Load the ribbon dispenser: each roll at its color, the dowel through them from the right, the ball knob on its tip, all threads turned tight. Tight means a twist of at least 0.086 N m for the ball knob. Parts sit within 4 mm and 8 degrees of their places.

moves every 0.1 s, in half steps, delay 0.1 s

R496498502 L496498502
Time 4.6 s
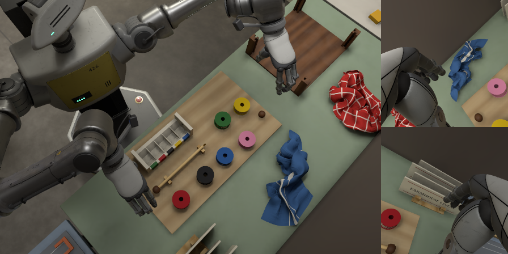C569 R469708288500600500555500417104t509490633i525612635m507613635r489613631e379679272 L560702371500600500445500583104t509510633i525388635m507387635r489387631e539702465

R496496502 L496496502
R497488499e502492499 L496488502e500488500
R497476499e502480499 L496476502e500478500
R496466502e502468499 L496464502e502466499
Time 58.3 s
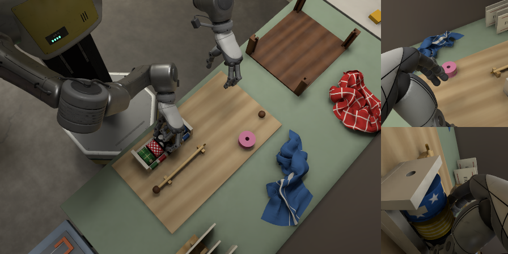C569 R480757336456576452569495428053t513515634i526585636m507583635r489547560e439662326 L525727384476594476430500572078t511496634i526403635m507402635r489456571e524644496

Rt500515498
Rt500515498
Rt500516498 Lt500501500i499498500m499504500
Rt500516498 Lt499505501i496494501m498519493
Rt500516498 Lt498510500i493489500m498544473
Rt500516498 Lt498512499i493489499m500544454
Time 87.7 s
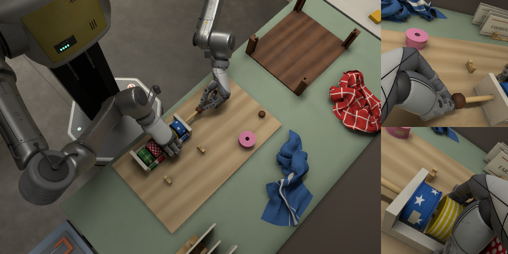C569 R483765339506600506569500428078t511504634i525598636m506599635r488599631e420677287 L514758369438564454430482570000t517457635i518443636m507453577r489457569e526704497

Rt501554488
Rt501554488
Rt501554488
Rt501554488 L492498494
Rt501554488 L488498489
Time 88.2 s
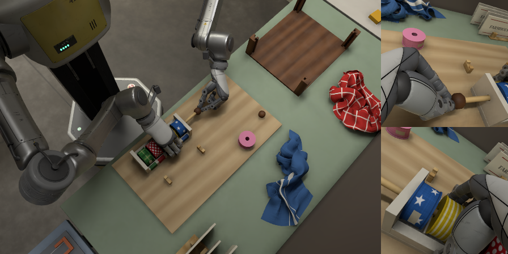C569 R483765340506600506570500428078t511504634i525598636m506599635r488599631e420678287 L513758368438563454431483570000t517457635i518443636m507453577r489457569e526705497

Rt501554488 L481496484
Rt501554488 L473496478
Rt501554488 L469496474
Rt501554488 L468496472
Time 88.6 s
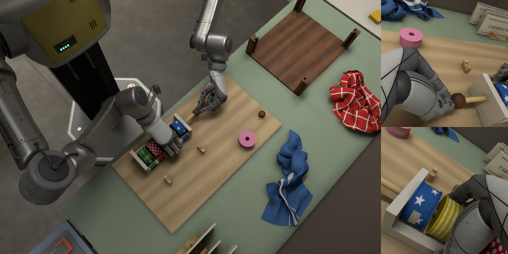C569 R483765340506600506569500428078t511504634i525598636m506599635r488599631e420678287 L511758367438563454431483570000t517457635i518443636m507453577r489457569e526708495

Rt501554488 L469496474
Rt500554488 L474496475
Rt500554488 L473496478
Rt500554488 L475498480
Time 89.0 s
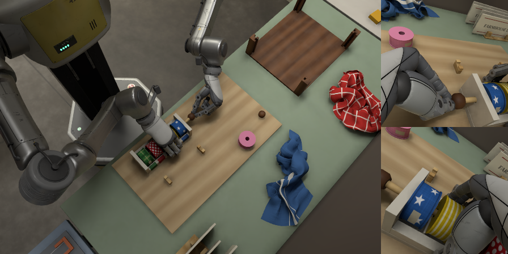C569 R483765340506600506569500428078t511504634i525598636m506599635r488599631e420677287 L507758362438564454430483570000t517457635i518443636m507453577r489457569e525713492

Rt500554488 L475498480
Rt500554488 L475498480
Rt500554488 L476498481
Rt500554488 L481498484
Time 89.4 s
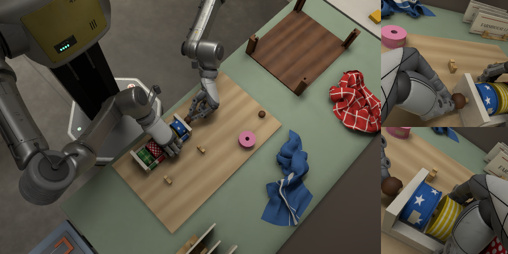C569 R483765339506600506569500428078t511504634i525598636m506599635r488599631e420677287 L504758359438563454430482570000t517457635i518443636m507453577r489457569e524717489

Rt500554488
Rt500554488 L496498498
Rt500554488 L502498506
Rt500554488i499469497 L504498507
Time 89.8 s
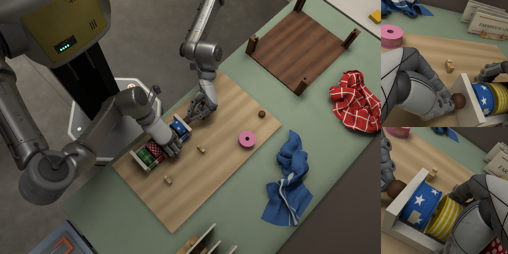C569 R483765339506600506569500428078t511504634i525598636m506599635r488599631e420677287 L503758358438563454431482570000t517457635i518443635m507453577r489457569e524718488

Rt500554488 L502498506t501493498
Rt500554488 Lt501493498i501506498r500500499
Rt500554488 L500500500t500493498
Rt500554488 Lt501492497i502508497
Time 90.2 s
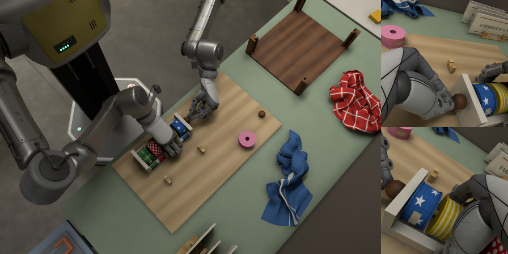C569 R484765340506600506570500428078t511504634i525598636m507599635r489599631e420678287 L504758360438563454431483570000t517456634i518444635m507453577r489457569e524717490

Rt500554488 L497498500t501491497i502509497m500500499r500499499
Rt500554488 Lt501489496i502510496e512486495
Rt500554488 Lt501488496i501511496e528460489
Rt500554488 Lt501488496m500499498r500500499e538440483
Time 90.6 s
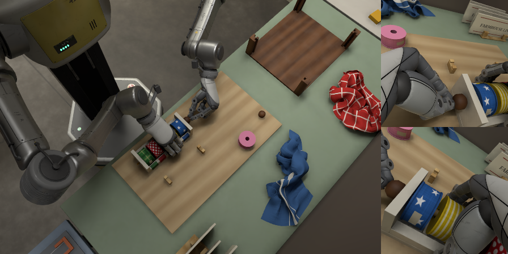C569 R484765340506600506570500428078t511504634i525598636m507599635r489599631e420678287 L504758360438563454431483570000t518455634i519444635m507453576r489456567e525716489

Rt500554488 Lt501497499i500502499m500500497r500500497e537438479
Rt500554488 Lm500500497e534440476
Rt500554488 Lt501498498m500500498e530444474
Rt500554488 Le528448474
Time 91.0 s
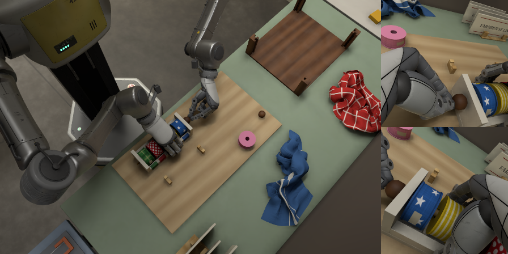C569 R484765340506600506570500428078t511504634i525598636m507599635r489599631e420678287 L504758360438563454430483570000t517456634i518443635m507453573r489456565e532703486

Rt500554488 Lt501497499m500500501r500500501e523454472
Rt499542494i499477499m500487499r500493500 L498498501t500497499e522454476
Rt499514500i500492500m500496500r500498500 L504496507502500499500t500503500i500497500m500500502r500500502
Rt500499500i500501500m500501500r500501500 L512492514503502495500t498513500i499487501m500500505r500501504
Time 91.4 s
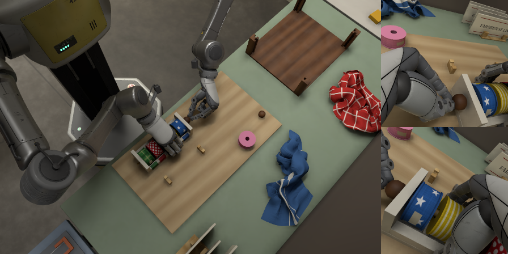C569 R484765340506600506570500428078t511503634i526598636m507599635r489599631e420678287 L504758360438563453430483570000t517456634i518443635m507453573r489456565e537693481

L521474527507502486500t497519501i498480501m499500506r500501506
Ri500501500m500501500r500501500 L527454538510502478500t497516500m499500502
Rt500501500i500501500m500501500r500501500 L535432547513502473500i499490500m500500502
Rt500499500i500503500m500503500r500503500 L540420553516504470500
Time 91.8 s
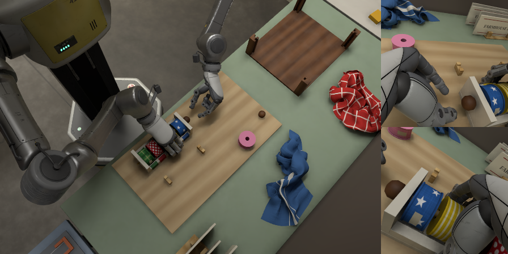C569 R484766340506600506570500428083t510500634i526600635m507600635r489600631e420678287 L509754365444571457430486570017t515473634i517426636m507453579r490457571e538682484

Rt499494500i499507500m500506500r500506500 L541414557518504469500t500501500m500500502
R497496500t498490499i499510500m499509500r500509500 L541414557516504470500
R498482501t499491499i499506500m499510500r500509500 L537420552516504470500e466406534
R498462501i500505499r500507500 L531432545516504470500e469422529
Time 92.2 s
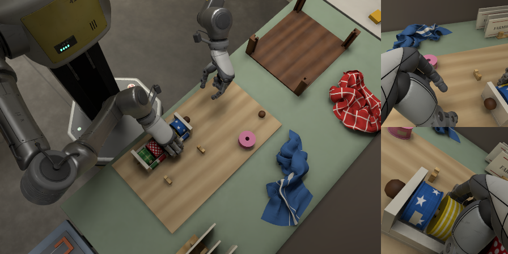C569 R484766340506600506570500428096t509495634i525608636m507606635r489606631e420678287 L519737377460585467429494570022t514476634i516422636m507453580r489457571e534657492

R497438500m500503500 L518454530512504477500t500499500e480438507
R497420500 L507474515508502485500e491450492
R499420498 L502488506e497470487
R499434498
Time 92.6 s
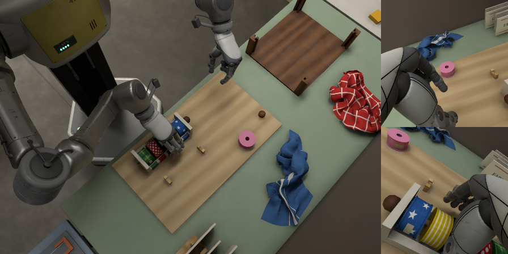C569 R484754340506600506570500428104t509490633i525612635m506613636r489613631e419669286 L525727384474593475430500571022t514476634i516422636m507453580r489457571e529643495

R498458501
R497480503
hold
hold
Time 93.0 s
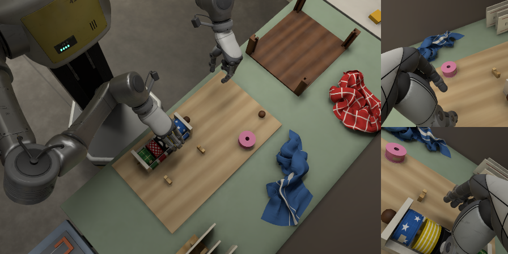C569 R484744341506600506570500428104t509490633i525612635m507613636r489613631e418662286 L525727385475594475430500571022t514475634i516422636m507453580r489457571e528642495

hold
Ri499500500m500499500
Ri497500500m499484499r499491501
Ri494500500m499452484r498460495
Ri493500500m500440459r500434467
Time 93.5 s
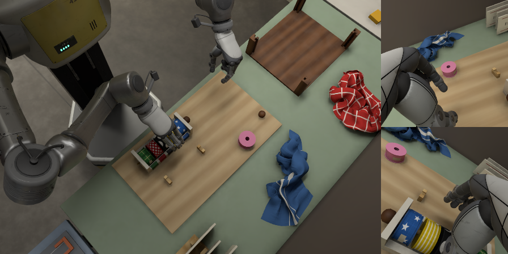C569 R484744340506600506570500428104t509490633i524613635m506609635r489612632e418662286 L525727385475594475430500571022t514475634i516422636m507453580r489457571e528642495

Rm501457451r501443447
Ri497499500m501482466r503472451
hold
Rm500498493r501499492
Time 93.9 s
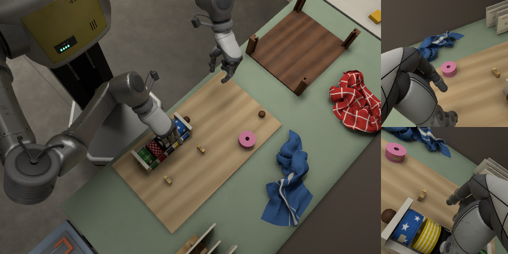C569 R484744340506600506570500428074t509490633i517611635m506549587r489543583e418662286 L525727385475594475430500571022t514475634i516422636m507453580r489457571e528642495

Rr500501495
R500498500499496498500t501507501i500496501 L502496509t500503500i500497499
R507496502494490500500t502510501i500493501 L514492525498500501500
R516492507490482501500t502512501i500491500 L529488546494500505500i500498500
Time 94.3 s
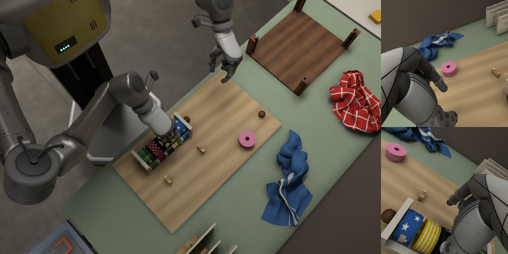C569 R484744340506600506570500429071t509491633i516610635m506547580r490543572e418662286 L525727385475594476430500571022t514476634i516422636m507453580r489457571e528642496

R529490515484474500500t502511500i500494499e526476518 L543486566492500507500
R540492519482468500500t502511500i500496498e533478527 L542486564492498507500
R549494521480466498500t502511500i500495499e537484531 L528488545494498505500i500501500
R557498520480466498500t501505500i500493500e539488533 L513494521
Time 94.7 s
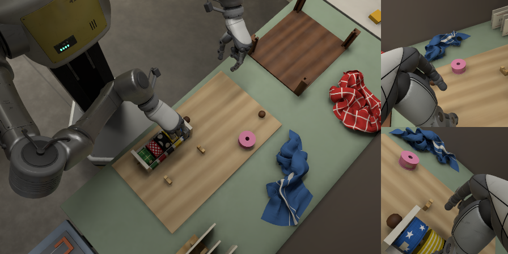C569 R490743343505600496582493443050t511506634i517598636m506547580r489544572e424658289 L533724397471591471429500571026t514478634i516419636m507453580r489457571e518643510

R564500522480466498500t501504500i500490500e543490537 L504496505
R571502524482466500500t501504500i500495500e543494537
R573504527482466500500i500495500e542498540 L497498500
R576504530482466497500i500496500e542500543
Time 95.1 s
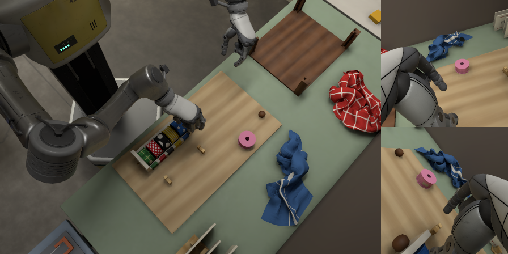C569 R504743347507598483593487466038t512513634i517589635m506547580r489544572e432655297 L535724399470591470429500571026t514478634i517420636m507453580r489457571e516643512

R580506532482464497500e544504552
R584510531480464498500t500503500i500494500r500500499e543510550
R583512529480466498500t501518498i502482497m500500497r500500497e543514553
R583512529482466497500t500499500i500501500m500501500r500500499e540514553
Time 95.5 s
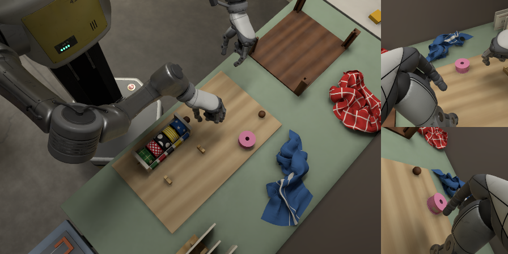C569 R522745353513595472599485494033t513516634i517584635m506547580r489544572e442655308 L535724399470591470429500570026t514478634i517420636m507453580r489457571e516644513

R583514529482466497500t499496500m500500501r500500501e537522552
R580514529482464497500e534524552
R579514530482464497500e534524558
R574516528480466498500
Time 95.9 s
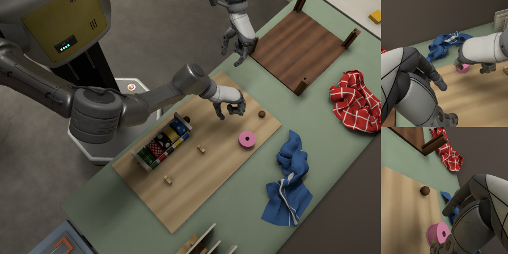C569 R540748358521590463597486520032t513517634i517585635m506547580r489544571e450658320 L535724399470591470429500571026t514478634i517420636m507453580r489457571e516643512

R569516525480466498500
R564516522483464499500
R558516521483464499500e513558534
R550516518482466497500e508566525
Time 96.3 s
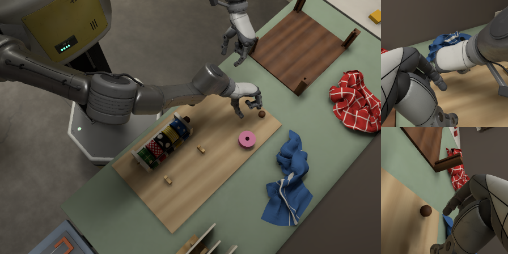C569 R556752364532584456588491546033t513516634i517585635m506547581r489544572e456663331 L535724399470591470429500570026t514478634i517420636m507453580r489457571e516644513

R541518515482466497500e507566523
R532514510485470497500e504554520
R521510509489478499500e503540519
R510504505493486498500
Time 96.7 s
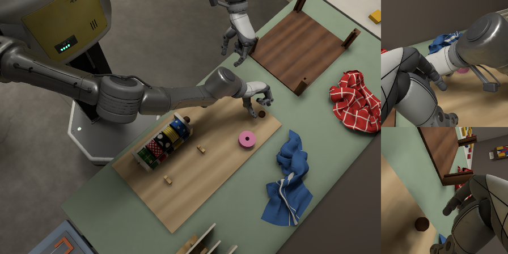C569 R567755367543578454575498567033t513516634i517585635m506547581r489544572e457675336 L535724399470591470429500571026t514478634i517420636m507453580r489457571e516644512

hold
hold
hold
hold
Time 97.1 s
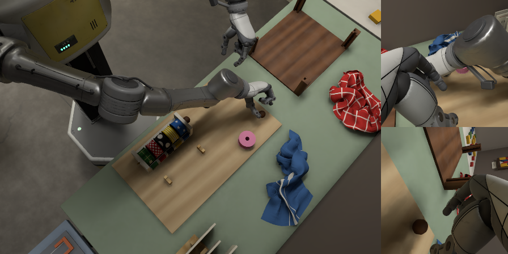C569 R569756367546576455570500571033t513516634i517585635m506547581r489544572e457677337 L535724399470591470429500571026t514478634i517420636m507453580r489457571e516643512

hold
R494498500
hold
hold
hold
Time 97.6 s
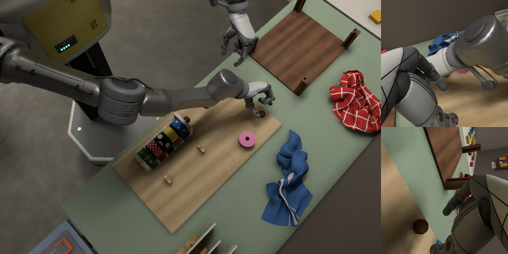C569 R568756367546576455570500571033t513516634i517585635m506547581r489544572e457677336 L535724399470591470429500571026t514478634i517420636m507453580r489457571e516643512

Re501510504
Re495532494
R496496501e488554486
R496498501e485566489
